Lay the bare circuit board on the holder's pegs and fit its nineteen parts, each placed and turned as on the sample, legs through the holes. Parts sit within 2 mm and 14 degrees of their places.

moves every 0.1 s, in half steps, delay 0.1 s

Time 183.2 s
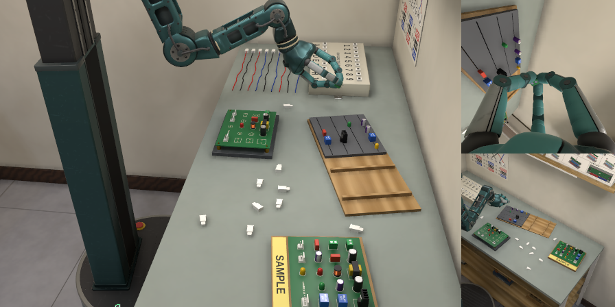C533 R563637551583547469540412473006t500487652i506503651m488507652e459614561

R492498521478468506500t499510495i494495496m510490493
R490498522478468506500i494495496m510490493
R490500522478468506500i494495496m510490493
R488502521477468506500i494495496m510490493
R485502520477470508500i494495496m510490493
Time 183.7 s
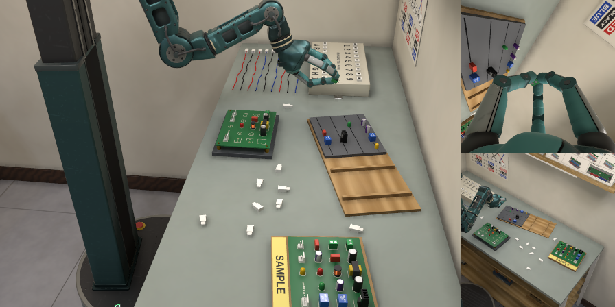C533 R561637558588546487548412507006t500487652i506503651m489507652e456614561

R483504521477470508500i494495496m510490493
R483506521477468508500i494495496m510490493
R482506519478468510500i494495496m510490493
R480508518478468510500i495495497m510490493
R477508517478468510500i495495497m510490493
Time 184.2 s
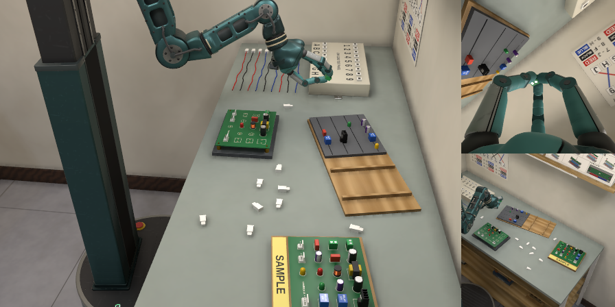C533 R557638563586551500548420535006t500487652i506503651m489507652e454615562

R476510515478470510500i495495497m510490493
R475510514478470510500i495495496m510490493
R474512514479470512500i495495496m510490493
R471512513479468512500i495495497m510490493
R469510510479470512500i495496497m510490493
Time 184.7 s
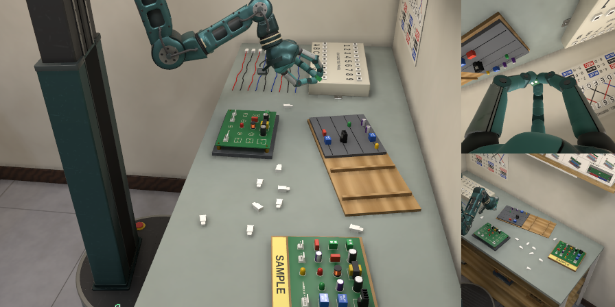C533 R550641567579561512542434562006t500487652i506503651m489507652e451616562

R468512508480470514500i495496497m510489493
R468512506478470515500i495495497m510489493
R466512507478470515500i495495497m510489493
R465514505478470515500i495495497m510489493
R463514502479470516500i495495497m510489493
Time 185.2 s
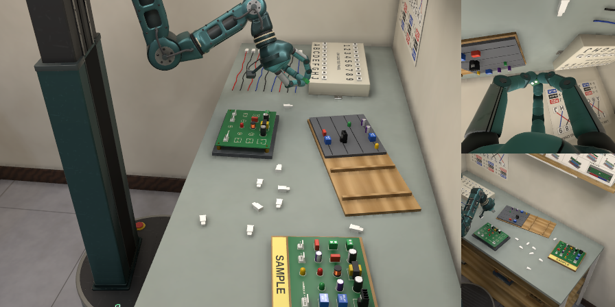C533 R541644570565574519527454585006t500487652i506503652m489507652e447616562

R462512500479470516500i495495497m510489493
R462512498479472516500t499510495i495495497m510489493
R463512495481474516500t499510495i495495497m510489493
R476506496487482510500t499510495i495495497m510489493
Rt499510495i495496497m510489493
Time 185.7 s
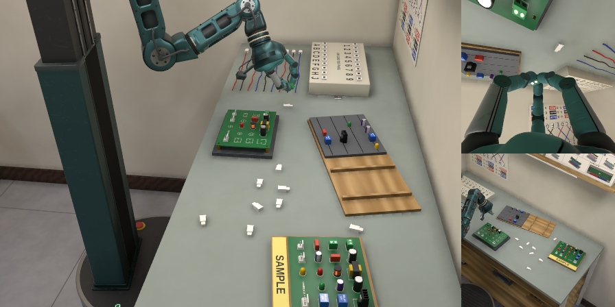C533 R531648569550585519511472595006t500487652i506503652m489507652e444617562

Rt499510495i495496497m510489493
Rt499510495i495496497m510489493
R498502501501498502500i495496497m510489493
R484504499493490508500i495496497m510489493
R468508493484480514500i496496497m510489493
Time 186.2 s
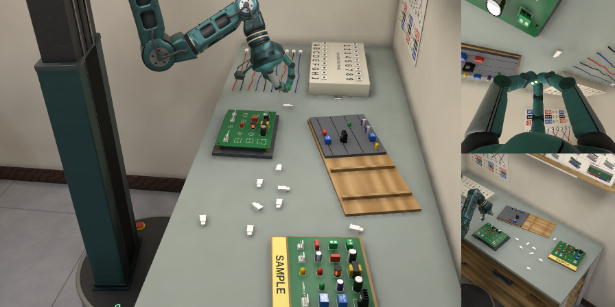C533 R529648569545587519506476597006t500487652i506503652m489507652e444617562

R458510491480472518500i496496497m510489493
R457510487479472521500i496496497m510489493
R458506486479472521500t499511495i496496497m510489493
R457506484481472520500t499511495i496496497m510489493
R457506483481474520500t499511495i496496497m510489493
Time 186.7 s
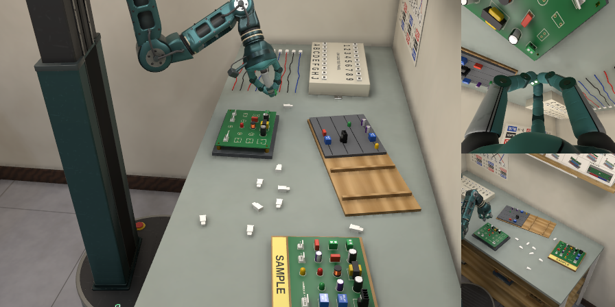C533 R519651566527596512487492599006t500487652i506504652m489507652e441617561

R456506481479474521500i496496497m510489493
R458506482481476520500i496496498m510489493
R464510484484480518500i496496498m510489493
R477526489491488513500i496496498m510489493
R490542493494494507500i496495497m510489493
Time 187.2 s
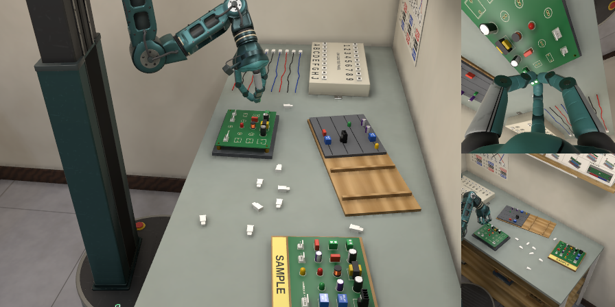C533 R508653561509600500467503594006t500488652i506504652m489507652e437617560

R497544497i496495497m510489493
R498534501i496495497m510489493
R501518502t499511494i496496497m510489493
R500506500t499511494i496496497m510489493
Rt499511494i496496497m510489493
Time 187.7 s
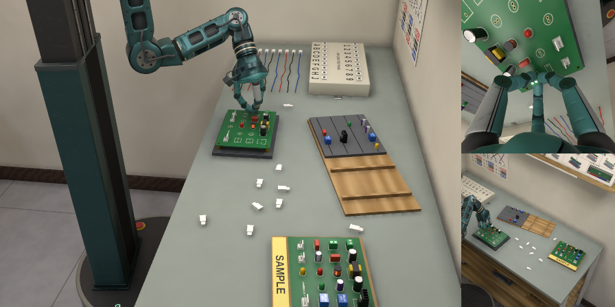C533 R507661561507600498466504594006t500488652i506504652m489507652e435617560

R500500500t499511495i496496498m510489493
Rt499511495i496496498m510489493
Rt499511495i496496498m510489493
Rt499511494i496495497m510489493
R502500499t499511494i496495497m510489493
R504500498500502500500t499511494i496495497m510489493
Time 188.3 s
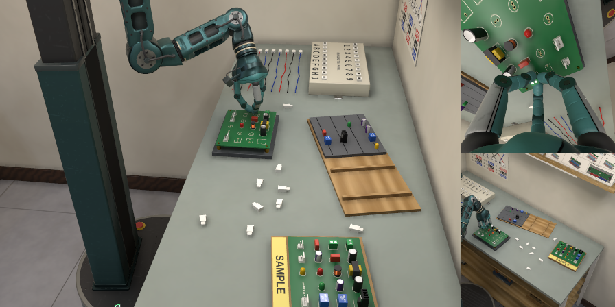C533 R507661561507600499466504594006t500488652i506504652m488507652e435617560

R504502498t499511494i496496497m510489493
R502504499t499511494i496496497m510489493
R500506500t499511494i496496497m510489493
R498508501t499511494i496496497m510489492
Rt499511494i496496497m510489492
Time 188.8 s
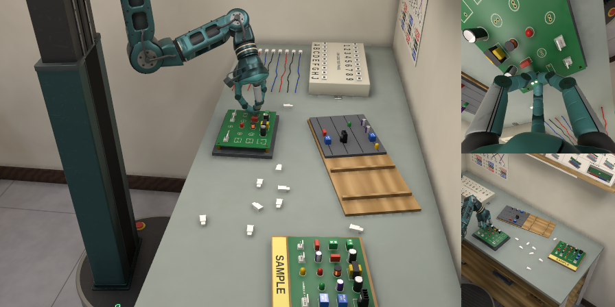C533 R508662560507600498467504594006t500488652i506504652m488507652e435617560

R498506501t499510495i495495497m511488492
R500508500t499512494i494494496m512487492
R500510500t499513493i492493494m514486490
R500500500t499513493i491493494m514486490
Rt499513493i492493494m514486490
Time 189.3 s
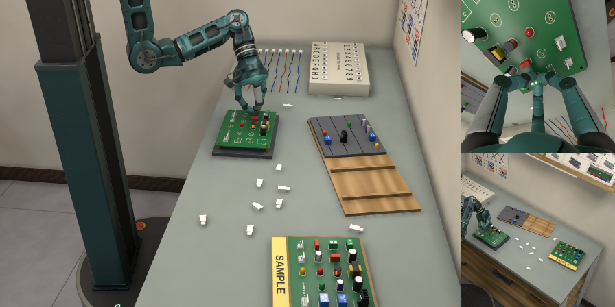C533 R508662560508600498467504594005t500488651i506503651m488507652e435617560

Rt499513493i492493495m514486490
Rt499513493i492493495m514486490
Rt499513493i492493495m514486490
Rt499513493i492493494m514486490
R500500500t499509496i497496498m509489494
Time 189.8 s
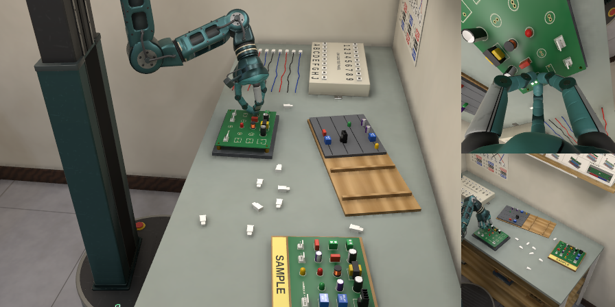C533 R508662560507600498467504594005t500488651i506503651m488507652e435617560

R500498500t499509495i497496498m509489493
R500496500t499510495i497496498m510489493
R498496501t499511494i497496498m510489493
R498498501500502500500t499511494i497496498m510489493
R497502499t499511495i496496498m510489493
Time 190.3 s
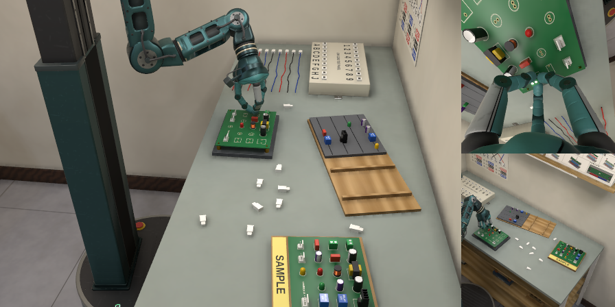C533 R508662560507600499467504594006t500488652i506504652m488507652e435617560

R500504500t499511495i496496498m510489493
R500506500t499511494i496496497m510489493
R500506500t499511494i496496497m510489493
R500506500t499511494i495495497m511488493
R500506500t499511494i496496497m510489493
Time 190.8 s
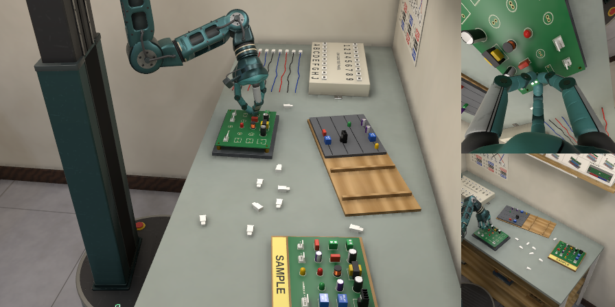C533 R507663561507600498467504594006t500488652i506504652m488507652e435617560

R500506500t499510495i496496498m511488493
R500506500t499510495i496496498m511488493
Rt499510495i496496498m511488493
Rt499512494i494495496m512488492
R500500500t499513493i493494495m513487491
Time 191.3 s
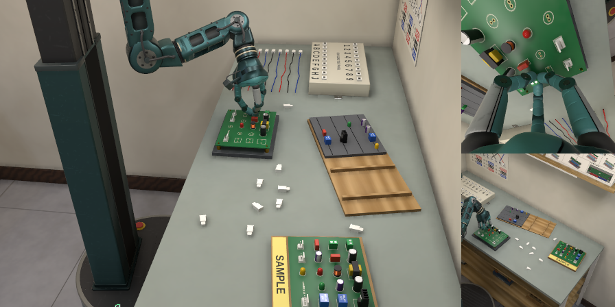C533 R507664561507600498467504594005t500488652i506503652m488507652e435617560

Rt499513493i493494495m513487491
Rt499513493i493494495m513486490
Rt499512493i493494495m513486490
Rt499512493i493495495m513486490
Rt499512494i493495496m513487491
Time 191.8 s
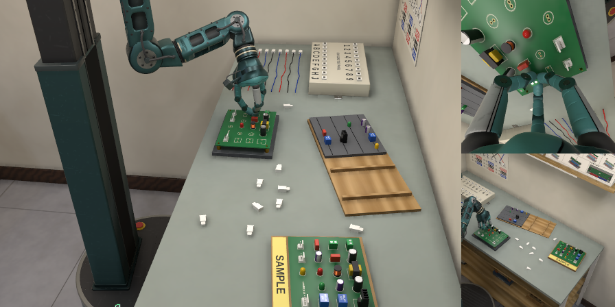C533 R507664561507600498467504594005t500488652i506503652m488507652e435617560

Rt499507497i496497498m507492496
Rt500501500i499500500m501499500
Rt500499500i501500500m499500500
Rt500499500i501501500m499501500
Rt500498499i502501499m498501499
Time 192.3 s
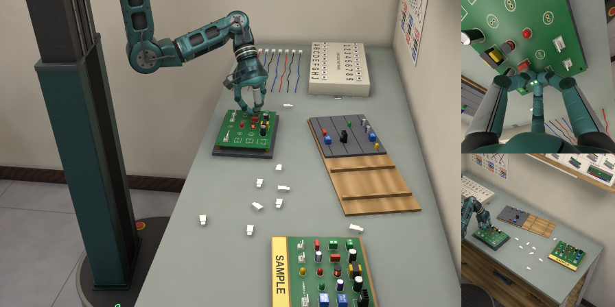C533 R507663561507600498467504594008t500486652i507504652m487508653e435617560

Rt500498499i503502499m498501499
Rt500497499i503502500m497502499
Rt500498500m498501500
Ri506503501m500500501
Rt500500501
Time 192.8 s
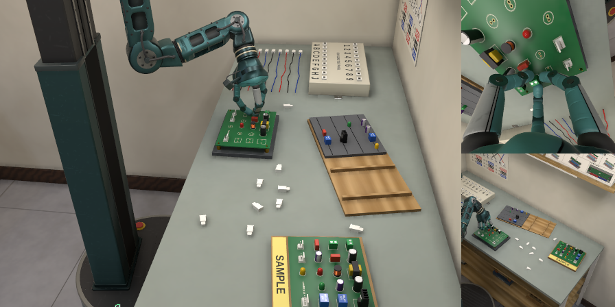C533 R507664561507600498467504594015t500483651i510506652m484509652e435617560

Rt500500501i505503501
hold
R500498500t500498500i503502500m499501500
R500494500t500498500
R500486500t500497500i503502500m497502500
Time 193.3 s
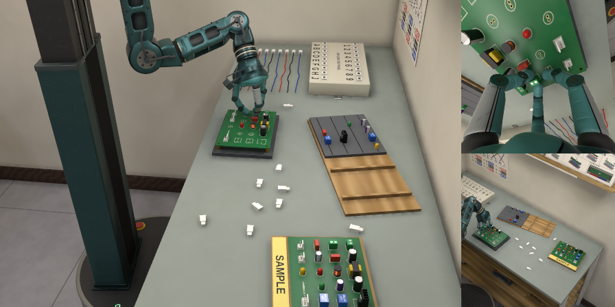C533 R507663561507600498467504594020t500482652i516509652m485509653e435617560

R500480500
R500472500
R500464500
R502450499t500504500i496498500m504498500
R505434497t500504499i495497498m505497498
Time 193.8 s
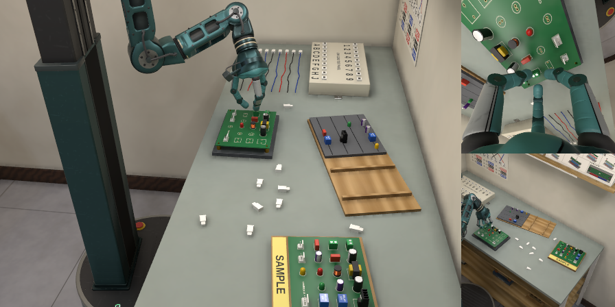C533 R507655560507600498467504594024t500480652i518510653m482510653e437617560

R518420492500498500500t500501500i499499500m502499500
R534412482500496500500t500501499i498499499m502499499
R551416472501494502500t500506498i493496497m507496497
R567428464499494503500t500500501i500500501m501500500
R579442457499494503500t500504499i495497498m505497498
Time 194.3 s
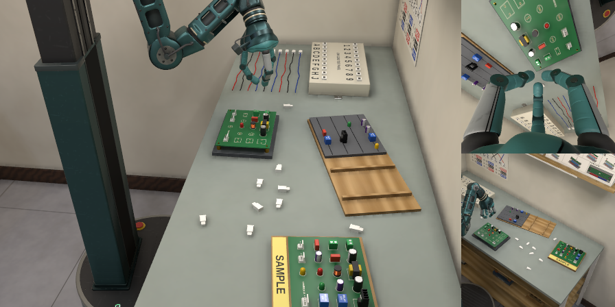C533 R515636556507600499464503593012t500485651i512507651m488507651e449616563

R588456452499492503500t500498501i503501502m497502502
R592468451501492502500t500499501
R594478450501492502500
R595484449499492503500
R595488449498490501500
